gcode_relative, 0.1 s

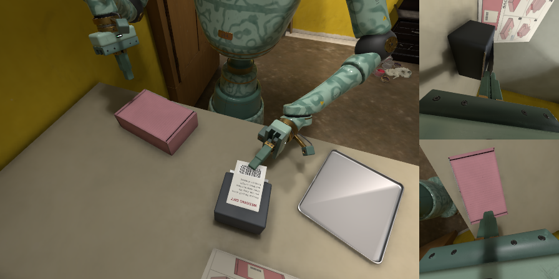R 493 -130 191, 17 20 -96, 98 -2 17, 0. L 514 305 92, 98 -17 -12, 12 -3 99, 0. Base. Camera 775 358 546, -48 -35 -81, -55 84 -3

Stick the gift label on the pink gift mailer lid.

T2 G91 G1 X-3.3 Y-0.2 Z7.8 A-0.2 B-0.6 C0.0 S0.0
